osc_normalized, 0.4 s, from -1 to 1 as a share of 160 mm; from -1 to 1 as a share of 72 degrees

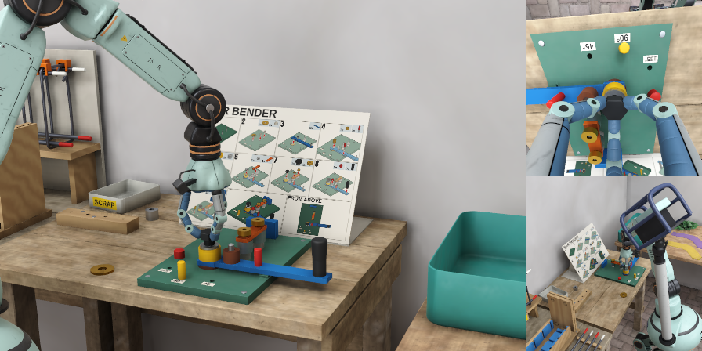R 320 -271 71, 0 -1 -100, 55 83 -1, 25, tips 0 -20 146, 18 11 145, -18 10 146. Base. Camera -929 -970 570, 88 41 -26, 42 -91 -2

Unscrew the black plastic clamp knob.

[0.003, 0.001, 0.001, 0.005, 0.002, 0.601, 0.85, 0.000, 0.000, 0.000, 0.000, 0.000, 0.000, 0.000, 0.000, 0.000, 0.000, 0.000, 0.000]
